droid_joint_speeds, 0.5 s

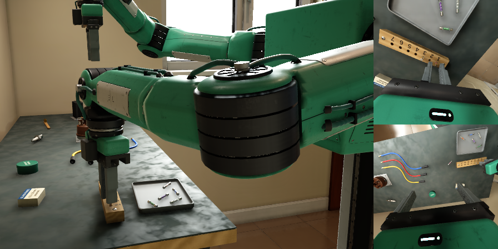R joints 98 49 -69 99 100 -115 53, 564 -289 1108, 0 0 -100, 0 100 0, 110. L joints 80 18 -86 94 80 -91 91, 567 -1 846, 0 0 -100, -26 96 0, 18. Torso joints 553. Camera 625 683 1117, -30 -93 -20, -95 30 -1

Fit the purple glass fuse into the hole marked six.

[0.00, 0.00, 0.00, 0.00, 0.00, 0.00, 0.00, 0.00, -0.11, 0.06, 0.21, 0.00, 0.36, 0.01, 0.12, 0.83, 0.000]
